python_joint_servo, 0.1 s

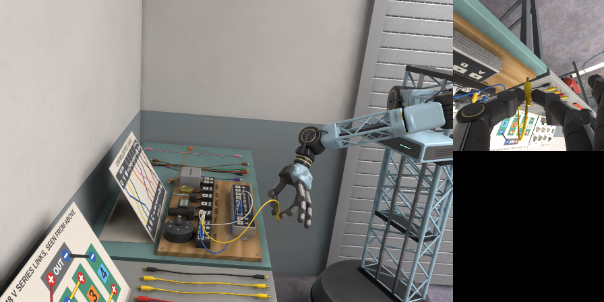R joints -65 78 -69 114 -50 -63 -1, 779 233 953, 54 30 -78, -44 90 4, 6, tips 0 -16 175, 30 97 175, 0 13 178, -30 97 175. Torso joints 627. Base. Camera 1528 1372 1612, -40 -86 -32, -92 39 8
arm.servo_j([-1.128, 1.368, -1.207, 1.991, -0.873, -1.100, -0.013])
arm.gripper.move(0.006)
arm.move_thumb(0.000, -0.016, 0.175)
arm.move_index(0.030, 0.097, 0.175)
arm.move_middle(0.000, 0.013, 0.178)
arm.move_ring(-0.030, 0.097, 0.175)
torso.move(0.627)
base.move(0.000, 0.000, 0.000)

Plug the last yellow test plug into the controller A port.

arm.servo_j([-0.975, 1.365, -1.237, 1.890, -0.948, -1.250, -0.105])
arm.gripper.move(0.000)
arm.move_thumb(0.000, 0.005, 0.165)
arm.move_index(0.030, 0.094, 0.176)
arm.move_middle(0.000, -0.021, 0.158)
arm.move_ring(-0.030, 0.095, 0.176)
torso.move(0.625)
